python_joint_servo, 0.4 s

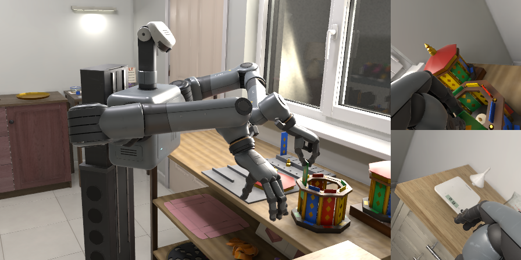R joints 47 102 -36 119 -107 77 -111, 500 -328 227, 0 0 -100, 85 -53 0, 96, tips 17 -13 122, 29 106 123, 6 107 125, -18 107 121. L joints 96 57 -91 119 57 -80 103, 593 61 213, 8 2 -100, -96 -26 -8, 0, tips 17 -40 123, 24 -55 124, 6 -54 124, -14 -43 56. Torso joints 610. Base. Camera 601 -1248 665, -28 92 -27, 96 29 2
right.servo_j([0.822, 1.788, -0.624, 2.077, -1.868, 1.349, -1.932])
right.gripper.move(0.096)
right.move_thumb(0.017, -0.013, 0.122)
right.move_index(0.029, 0.106, 0.123)
right.move_middle(0.006, 0.107, 0.125)
right.move_ring(-0.018, 0.107, 0.121)
left.servo_j([1.680, 1.001, -1.580, 2.074, 0.994, -1.397, 1.806])
left.gripper.move(0.000)
left.move_thumb(0.017, -0.040, 0.123)
left.move_index(0.024, -0.055, 0.124)
left.move_middle(0.006, -0.054, 0.124)
left.move_ring(-0.014, -0.043, 0.056)
torso.move(0.610)
base.move(0.000, 0.000, 0.000)

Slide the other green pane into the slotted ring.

left.servo_j([1.603, 0.965, -1.656, 2.064, 0.865, -1.346, 1.882])
left.move_thumb(0.022, -0.067, 0.111)
left.move_index(0.023, -0.039, 0.117)
left.move_middle(0.006, -0.041, 0.117)
left.move_ring(-0.013, -0.043, 0.056)
